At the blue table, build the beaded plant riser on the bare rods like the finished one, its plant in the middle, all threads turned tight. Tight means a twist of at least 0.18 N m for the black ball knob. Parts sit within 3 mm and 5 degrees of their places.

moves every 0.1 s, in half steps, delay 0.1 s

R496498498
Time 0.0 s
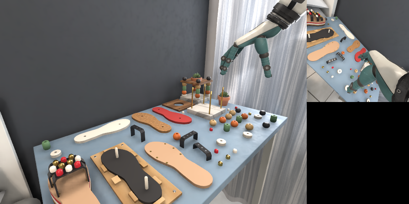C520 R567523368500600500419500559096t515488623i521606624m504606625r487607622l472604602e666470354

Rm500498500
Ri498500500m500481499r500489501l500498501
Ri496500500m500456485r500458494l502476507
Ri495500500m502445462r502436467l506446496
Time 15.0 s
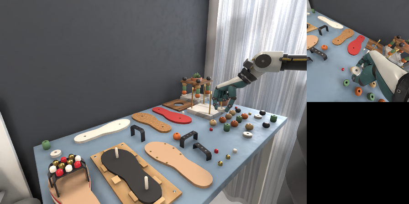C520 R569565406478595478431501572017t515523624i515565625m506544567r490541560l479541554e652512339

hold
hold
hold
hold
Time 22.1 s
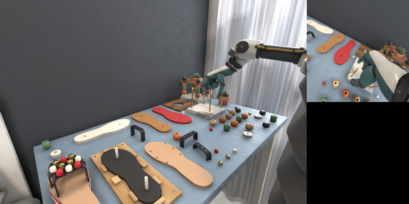C520 R565556426478595479431500573039t514510624i515584626m506544571r490541562l478541557e639511354

R509484486498522501500r500500502l500500501
R516512481498536501500
R523536473500550500500r500499502l501499502
R525552467500560500500
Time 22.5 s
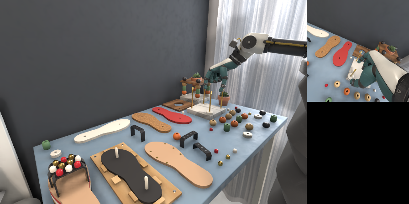C520 R567549424475595482443500582040t515509624i515585626m506544574r490541565l478540558e646509352

R528560464500566500500l501499501
R527560466502566499500
R525558467502560499500
R522554472500552500500
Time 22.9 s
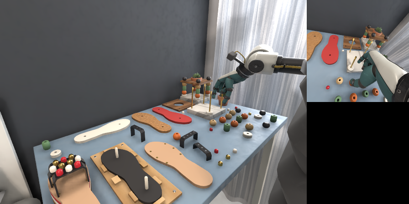C520 R573561418469595495483500599040t515509624i515585626m506544574r490540566l479539560e645519335

R514548482500534500500
R506540491500520500500
R500524497
hold
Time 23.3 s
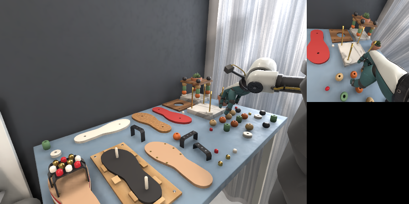C520 R576571415469595503510500600040t515509624i515585626m506544574r490540566l479539560e638525324

hold
hold
hold
R499498498
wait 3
R500512500t501505500i500496500
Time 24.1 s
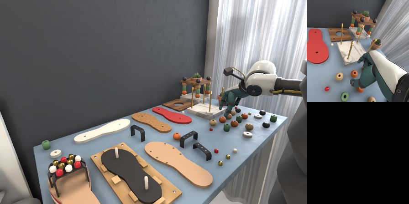C520 R576572415469595504511500599040t515509624i515585626m506544574r490540566l479539560e637525324

R500526500
R502532499t500504500i500496500
R500530500t500504500i500495500
R500528500i500495500
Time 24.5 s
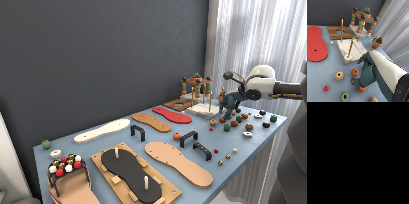C520 R577577415469595503511500599034t515514624i515581626m506544574r490540566l479539560e636526323

R499526498t500503500i500495500
R499514498t500504500i500495500
Rt500504500i500495500
Rt500504500i500495500
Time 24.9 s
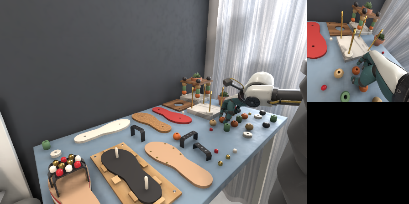C520 R577582415469595503511500599027t515517624i515575626m506544574r490540566l479539560e634527322

Rt500504500i500494500
Rt500504500i500494500
Rt500504500i500494500
Rt500504500i500494500
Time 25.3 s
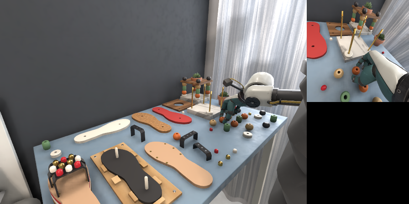C520 R577582415469595504511500599019t515522624i515568626m506544574r490540566l479539560e634527322

Rt500504500i500494500
Rt500502500i500497499
Rt500506499i501494498m500500499r500500499l500500499
R499498498499500498500t500511497i501490496m500500497r500500497l500500497
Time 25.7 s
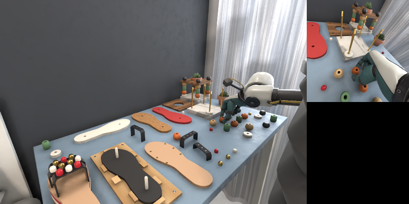C520 R577582415469595504511500599015t515524625i515564626m506544574r490540566l479539560e634527322

Ri501491497l501500497
R497498500t500512497i501490497m500500497r500500497
R497490500t501511498m500500497r500500497l501501498
R497474500m500500497l500500498
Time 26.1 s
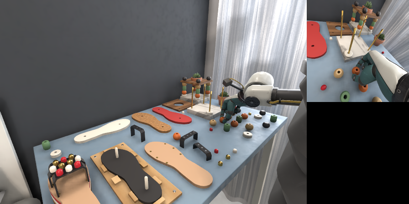C520 R577582415469595503511500599014t515525624i515564625m507544571r490540563l479539557e634527322

R497452502m500500497r500500497l500500498
R494430509m500500497r500500497l500500498
R489416518
R484406526m500500497r499501497l500501498
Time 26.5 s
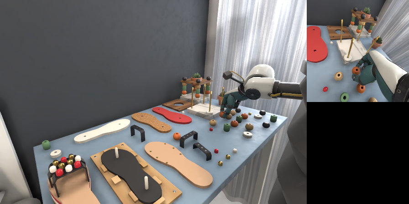C520 R577574416469595503511500599014t515525624i515564625m507544567r491540560l479540554e637526324

R481402529
R480404530
R483414527m500501498r500501499l500501499
R487430522
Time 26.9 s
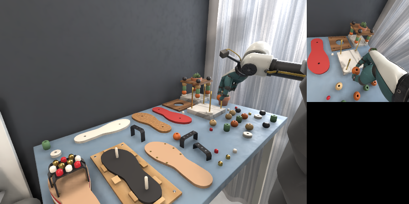C520 R573555421469595503511500599014t515525624i515564625m507544564r490541557l479541552e638522334

R491452514
R493478508r500501499
R495494504
hold
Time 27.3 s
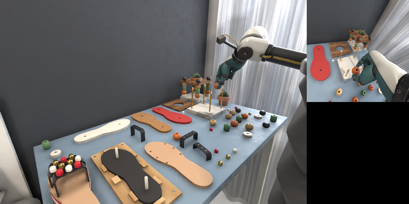C520 R572545425469595503511500599014t515525624i515564625m507545563r490542557l478542551e637520341

hold
hold
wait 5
R486500501
R474502504498500501500
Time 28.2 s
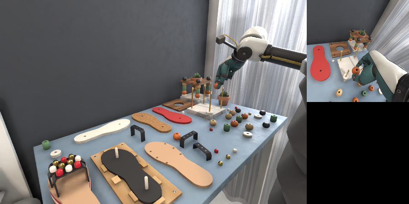C520 R571545425469595503511500599014t515525624i515564625m507545563r490542556l478542551e636520341

R469504505
R471504504497500500500
R481504501
R493504500
